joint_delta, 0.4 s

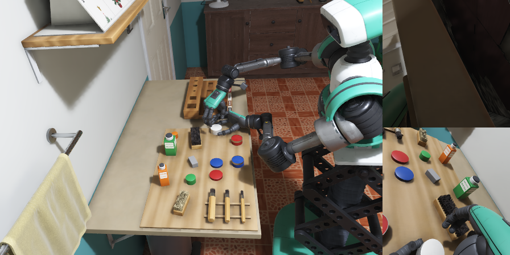R joints 65 47 -63 100 74 -59 -7, 535 -102 78, 0 0 -100, 60 80 0, 63, tips 15 8 124, 24 86 125, 6 86 125, -10 40 66, -22 39 59. L joints 57 0 -96 79 -32 -80 23, 528 -108 23, 81 54 -25, -57 82 -8, 50, tips 17 -20 125, 22 -79 126, 4 -90 125, -12 -91 122, -27 -92 108. Torso joints 239. Base. Camera 286 1014 857, 26 -77 -58, -96 -26 -8

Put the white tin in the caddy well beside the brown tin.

R482496477474494539480501t500500500i500500501m500500500r500500500l501501499 L500500500499500501501485t501485497i499513498m500500500r500500500l500500500 B500500500
